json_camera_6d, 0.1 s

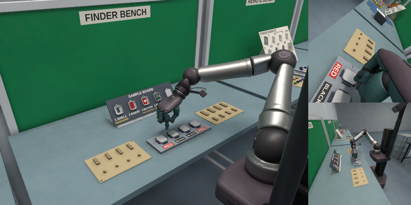R 54 102 1015, -11 92 37, -79 14 -60, 0, tips 21 44 80, 17 48 125, 6 44 74, -10 40 66, -22 38 60. Base. Camera 625, -1 -89 -46
{"arm": {"position": [0.054, 0.102, 1.015], "rotation": [0.602, 0.357, -0.714, -0.791, 0.141, -0.596], "gripper": 0.000, "thumb": [0.021, 0.044, 0.080], "index": [0.017, 0.048, 0.125], "middle": [0.006, 0.044, 0.074], "ring": [-0.010, 0.040, 0.066], "little": [-0.022, 0.038, 0.060]}, "base": [0.000, 0.000, 0.000]}

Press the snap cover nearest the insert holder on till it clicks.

{"arm": {"position": [0.111, 0.056, 1.027], "rotation": [0.602, 0.358, -0.714, -0.797, 0.206, -0.569], "gripper": 0.000, "thumb": [0.021, 0.044, 0.080], "index": [0.017, 0.049, 0.125], "middle": [0.006, 0.044, 0.074], "ring": [-0.010, 0.040, 0.067], "little": [-0.023, 0.038, 0.061]}, "base": [0.000, 0.000, 0.000]}
